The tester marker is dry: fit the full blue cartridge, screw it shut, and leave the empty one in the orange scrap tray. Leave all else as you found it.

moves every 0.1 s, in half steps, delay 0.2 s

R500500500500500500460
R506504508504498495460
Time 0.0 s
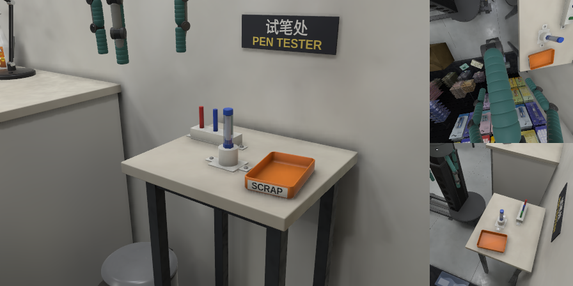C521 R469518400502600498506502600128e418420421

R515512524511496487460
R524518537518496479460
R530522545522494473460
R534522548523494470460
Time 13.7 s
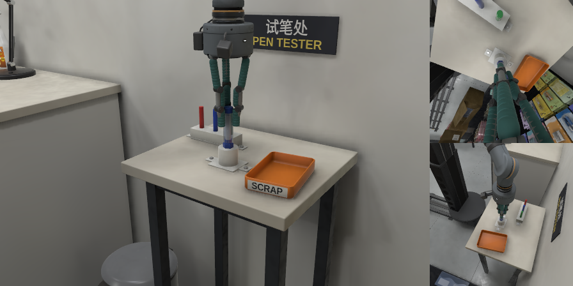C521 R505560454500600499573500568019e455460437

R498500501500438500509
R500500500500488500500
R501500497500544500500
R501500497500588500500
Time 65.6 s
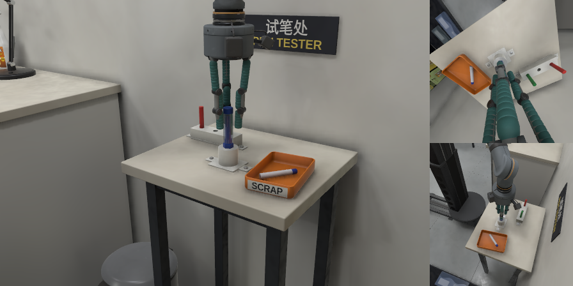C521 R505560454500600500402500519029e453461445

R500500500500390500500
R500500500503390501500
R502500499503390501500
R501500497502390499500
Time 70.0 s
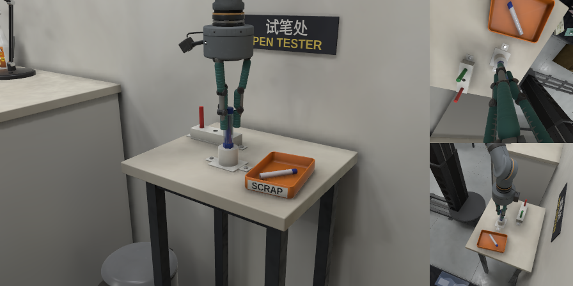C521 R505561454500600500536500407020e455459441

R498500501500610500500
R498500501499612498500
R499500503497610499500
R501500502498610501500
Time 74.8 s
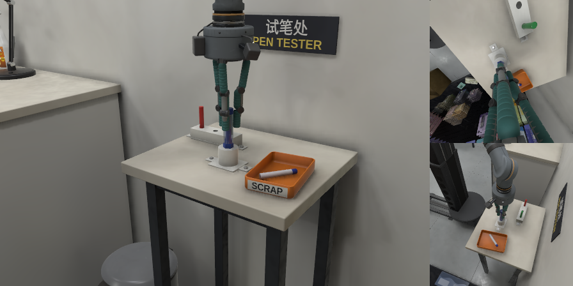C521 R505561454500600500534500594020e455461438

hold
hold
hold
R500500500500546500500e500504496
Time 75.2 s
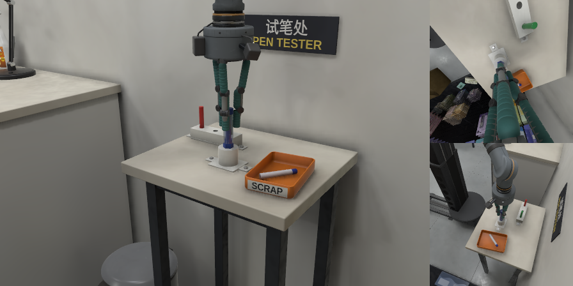C521 R505561454500600500533500594019e455461438

R500500500500594500500
R500500500500610500500
R500500500500610500500
R501500502498610501500
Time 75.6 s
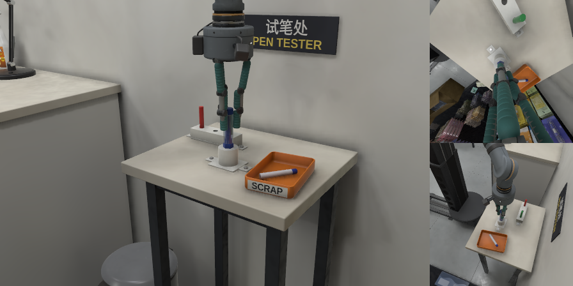C521 R505561454500600500571500571019e455461438

R500500500500610500500
R500500500500610500500
R500500500500612500500
R501500502498610501500
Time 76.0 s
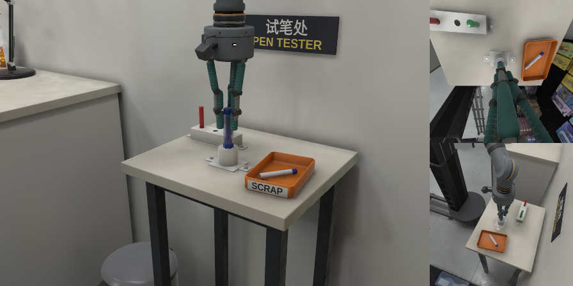C521 R505561454500600500600500506019e455460439

R500500500500610500500
R500500500499610498500
R500500500499612498500
R501500502500612500500
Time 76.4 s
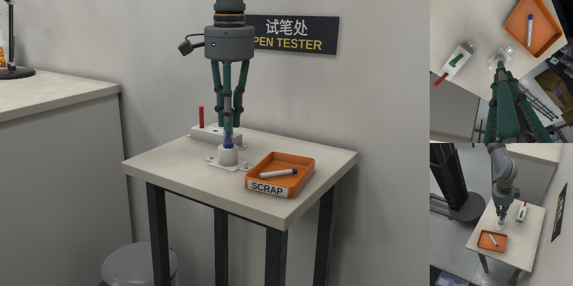C521 R505561454500600500571500430019e455460440

R500500500500610500500
R500500500500610500500
R500500500500610500500
R501500502500610500500
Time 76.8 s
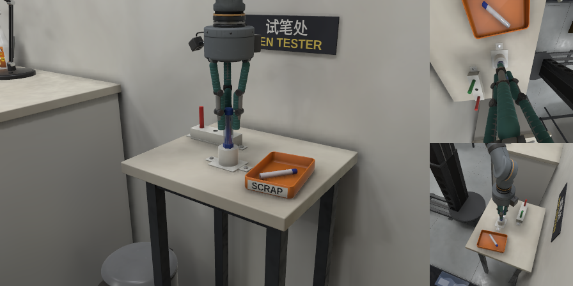C521 R505561454500600500495500400019e455460442

R499500503498606501500
R500500500500486500500
hold
hold
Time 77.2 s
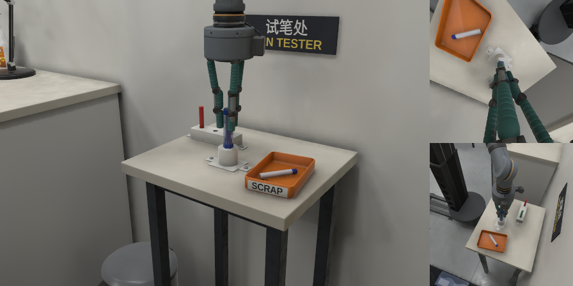C521 R505561454500600500426500433021e454461443

hold
hold
hold
R500500500500512500500
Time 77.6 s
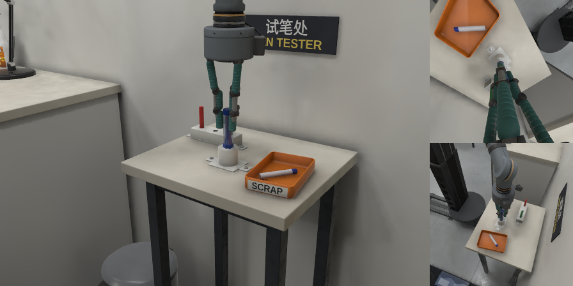C521 R505561454500600500444500417020e455460443

R500500500500522500500
R500500500500524500500
R500500500500524500500
R500500500500526500500
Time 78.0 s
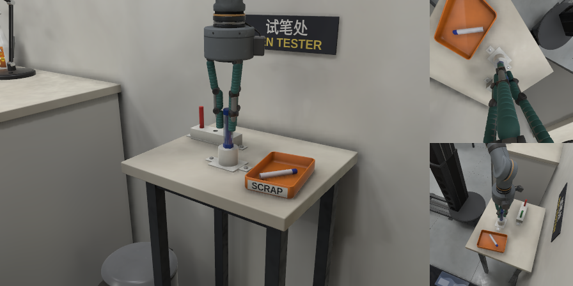C521 R505561454500600500437500422020e455460443

R500500500500526500500
R500500500500526500500
R500500500500492500500
hold
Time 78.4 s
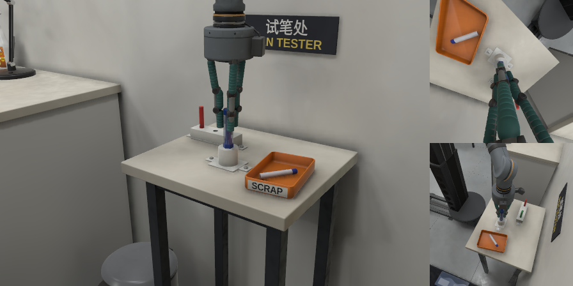C521 R505561453500600500423500436020e454460443

hold
hold
hold
R500500500500500500520
hold
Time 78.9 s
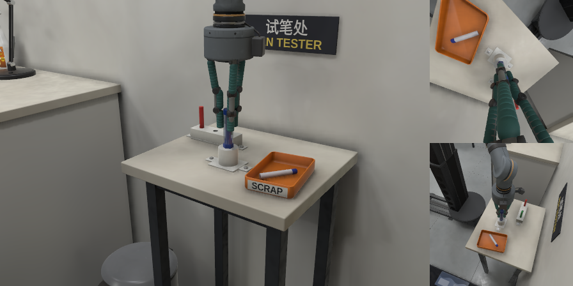C521 R505561454500600500427500432020e454460443

hold
hold
hold
hold
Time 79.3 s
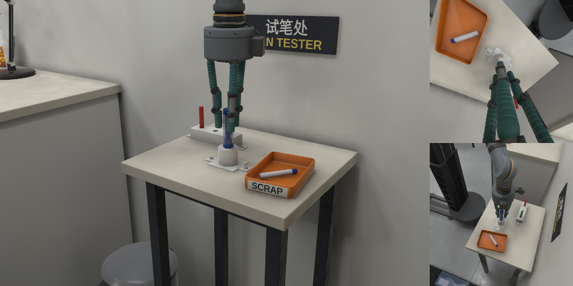C521 R505561453500600500427500432031e454460443

R500492500
R500474500
R500454500
R500436500
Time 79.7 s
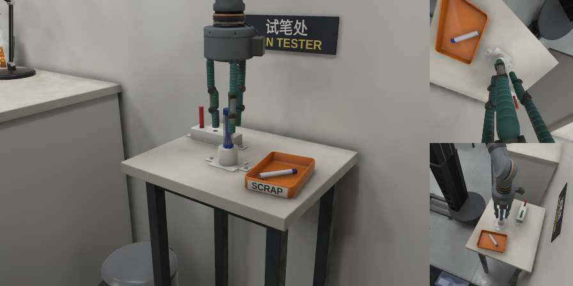C521 R505561454500600500427500432040e454460443

R500432500503500496500
R501438502512500485500
R499446503519500476500
R495450503523500475500
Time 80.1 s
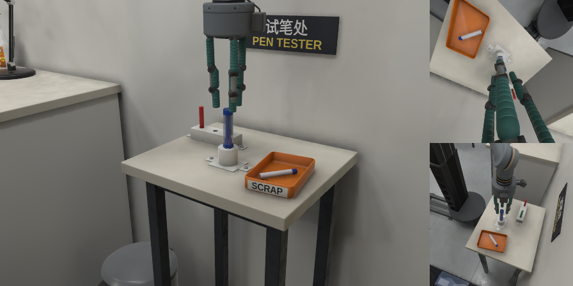C521 R506547454503600503427504432040e449447441

R492454502523500475540
R490460503524500472540
R486464503523500475540
R484468499522500477540
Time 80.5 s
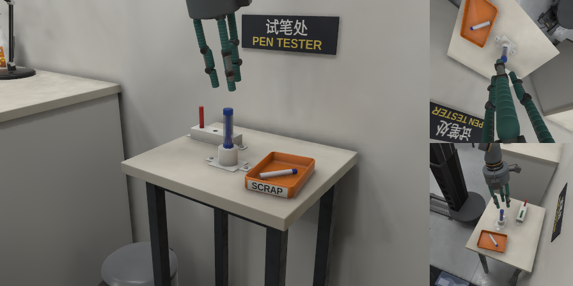C521 R505537454521596517430527434040e441434437

R484472499520500478540
R487476496518502479540
R490480498515500481532
R496488500510500488500
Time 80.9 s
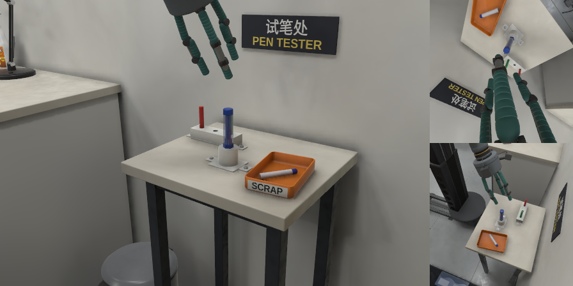C521 R501529454540586533438552441072e430424430

R499496503
hold
hold
hold
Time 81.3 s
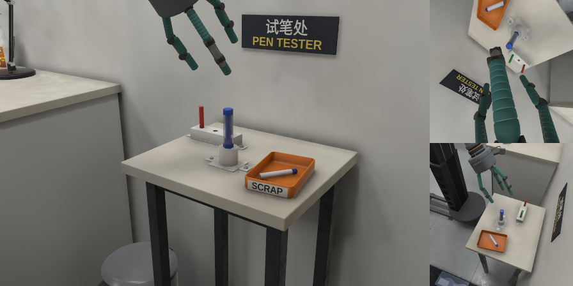C521 R500527454546580538441559445100e428423429

hold
hold
hold
hold
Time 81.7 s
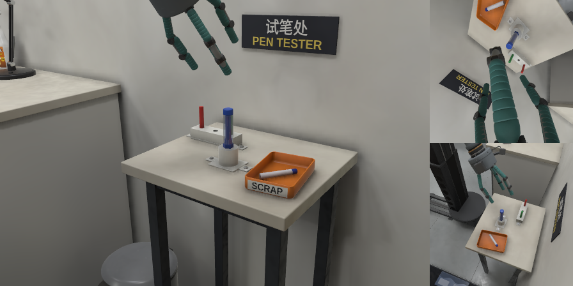C521 R500527454546581538441559445100e428423429

hold
hold
hold
hold
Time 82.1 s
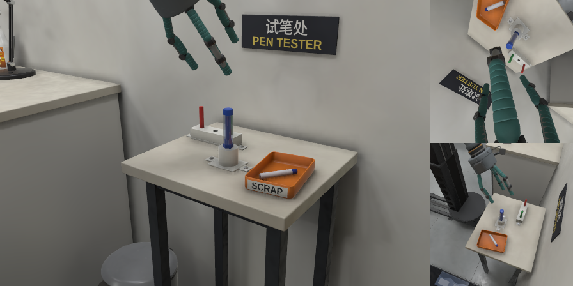C521 R500527454546581538441559445100e428423429

hold
hold
hold
hold
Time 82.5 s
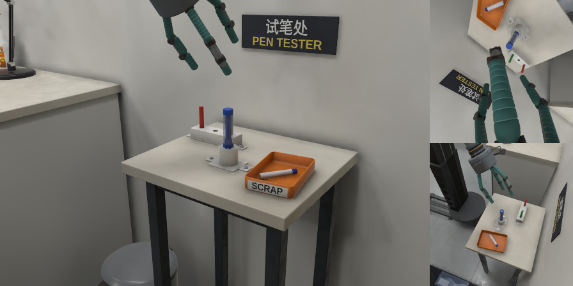C521 R500527454546581538441559445100e428423429

done
